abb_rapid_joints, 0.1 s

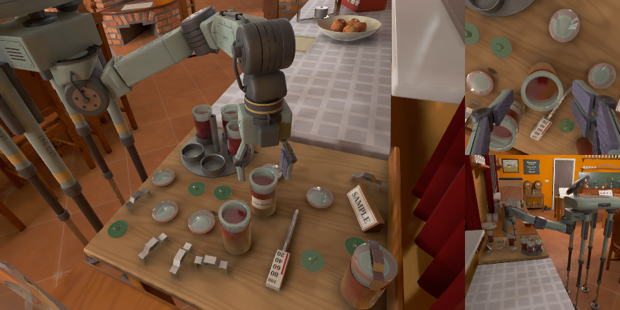R joints -35 109 83 84 -109 -99 7, 768 -92 124, 0 0 -100, 86 51 0, 78. Torso joints 541. Base. Camera 888 -457 504, -34 67 -66, 91 40 -7
MoveAbsJ [-35.1,109.3,82.6,84.2,-108.6,-98.7,7.4], vmax, fine, tool0;
g_MoveTo 77.5;
Set_torso [541.0];
Set_base [0.0,0.0,0.0];

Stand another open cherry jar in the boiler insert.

MoveAbsJ [-35.6,107.9,83.2,85.7,-107.5,-97.7,6.8], vmax, fine, tool0;
Set_base [-0.2,0.1,0.0];
